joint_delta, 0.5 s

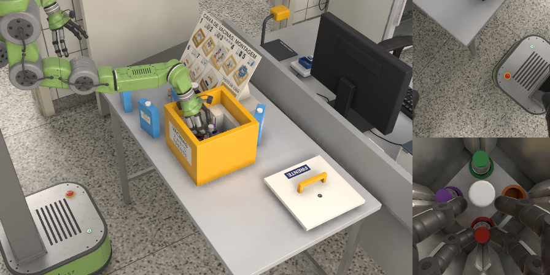R joints 15 -7 66 29 10 -80 147, 583 -387 120, 28 -29 -91, -72 -69 0, 25, tips 18 -20 146, 18 21 146, -18 14 149, -18 -13 148. L joints 29 -41 41 123 137 158 134, 317 214 228, 24 -32 -92, -78 -62 1, 126, tips 18 74 147, 18 -74 147, -18 -74 147, -18 74 147. Torso joints 793. Base. Camera -122 -1559 1355, 38 62 -68, 86 -51 1

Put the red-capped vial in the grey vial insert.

R500497510502505489502505t500497500i500503500m500503500r500497500 L500500500500500500500500 B500500500
